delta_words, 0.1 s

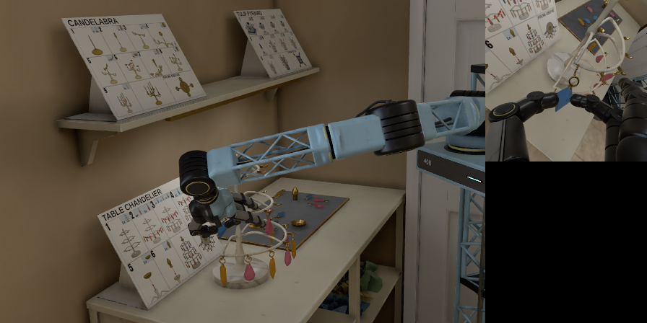R -84 556 1407, 15 75 64, 95 -29 12, 18, tips 0 -24 158, 30 101 173, 0 17 160, -30 101 173. Base. Camera 788, -1 26 97, 100 5 0

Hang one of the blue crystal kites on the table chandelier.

R right 1 down 3 away 9 tipaway 1 tipright 1 close 15t500503498i500502500m500496498r500501500 B500500500
